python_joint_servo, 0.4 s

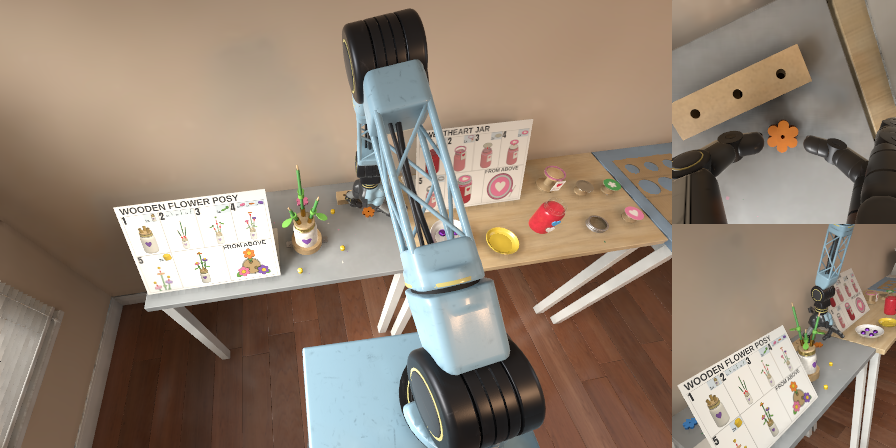R joints -8 57 -10 104 11 11 108, 733 -29 25, 15 -11 -98, -43 -90 3, 47, tips 0 -36 158, 30 123 159, 0 34 161, -30 124 157. Torso joints 659. Base. Camera 12 193 980, 57 -8 -82, -13 -99 0
arm.servo_j([-0.140, 0.996, -0.176, 1.823, 0.185, 0.189, 1.892])
arm.gripper.move(0.047)
arm.move_thumb(0.000, -0.036, 0.158)
arm.move_index(0.030, 0.123, 0.159)
arm.move_middle(0.000, 0.034, 0.161)
arm.move_ring(-0.030, 0.124, 0.157)
torso.move(0.659)
base.move(0.000, 0.000, 0.000)

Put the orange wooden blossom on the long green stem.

arm.servo_j([-0.137, 1.023, -0.170, 1.817, 0.191, 0.168, 1.889])
arm.move_index(0.030, 0.126, 0.156)
arm.move_ring(-0.030, 0.124, 0.158)
